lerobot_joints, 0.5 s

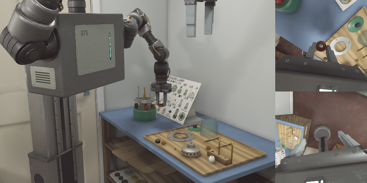R joints 140 -1 -130 69 -75 61 150, 555 -102 607, 0 0 -100, 0 -100 0, 110. L joints 63 118 -118 109 -36 -3 -14, 53 655 161, 0 -1 -100, 100 0 0, 34. Torso joints 891. Base. Camera 832 -853 639, -51 83 -23, 85 52 -2
{"right_j1.pos": 140.4, "right_j2.pos": -1.2, "right_j3.pos": -130.1, "right_j4.pos": 69.3, "right_j5.pos": -75.4, "right_j6.pos": 60.7, "right_j7.pos": 149.5, "right_grip.pos": 100, "left_j1.pos": 62.9, "left_j2.pos": 118.5, "left_j3.pos": -118.4, "left_j4.pos": 109.3, "left_j5.pos": -36.4, "left_j6.pos": -2.7, "left_j7.pos": -14.3, "left_grip.pos": 31, "t1.pos": 891.5, "forward.pos": 0.0, "left.pos": 0.0, "turn_left.pos": 0.0}

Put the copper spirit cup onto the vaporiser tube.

{"right_j1.pos": 140.5, "right_j2.pos": -1.4, "right_j3.pos": -130.4, "right_j4.pos": 69.0, "right_j5.pos": -75.5, "right_j6.pos": 60.9, "right_j7.pos": 149.3, "right_grip.pos": 100, "left_j1.pos": 58.5, "left_j2.pos": 127.1, "left_j3.pos": -118.9, "left_j4.pos": 91.2, "left_j5.pos": -34.9, "left_j6.pos": 17.5, "left_j7.pos": -32.2, "left_grip.pos": 29, "t1.pos": 890.5, "forward.pos": 0.0, "left.pos": 0.0, "turn_left.pos": 0.0}
